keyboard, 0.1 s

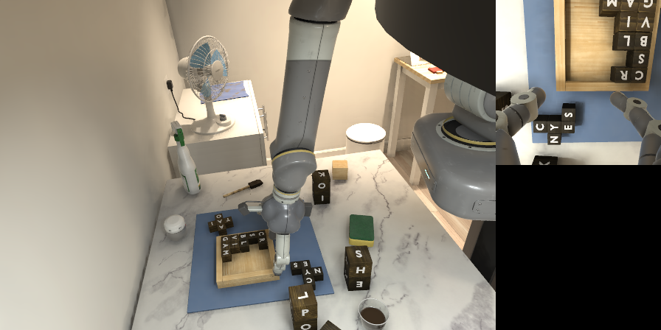R -8 636 584, -20 98 3, -4 -4 100, 86, tips 0 -56 176, 30 125 157, 0 54 178, -30 122 159. Camera 721, -7 54 84, 99 12 0

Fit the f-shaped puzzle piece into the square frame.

> d19 s8 j2
